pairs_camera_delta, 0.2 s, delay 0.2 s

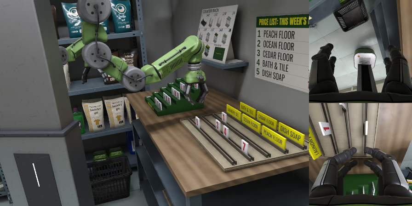R 193 -9 1198, 9 94 32, -97 15 -19, 17, tips 19 -16 146, 18 17 147, -18 16 147, -18 -16 147. L -378 -141 1630, 9 95 31, 98 -3 -20, 126, tips 18 74 147, 18 -74 147, -18 -74 147, -18 74 147. Base. Camera 503, -9 -95 -31

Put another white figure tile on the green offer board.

R: position x=-4 y=+42 z=-38 rotation rx=-0.4 ry=+0.4 rz=-0.2 grip=+1 thumb thumb_x=+0 thumb_y=+0 thumb_z=+0 index index_x=+0 index_y=+1 index_z=+0 middle middle_x=+0 middle_y=+0 middle_z=+0 ring ring_x=+0 ring_y=+0 ring_z=+0 | L: position x=+0 y=+0 z=+0 rotation rx=+0.1 ry=+0.0 rz=+0.0 | base forward=+0 left=+0 turn_left=+0.0
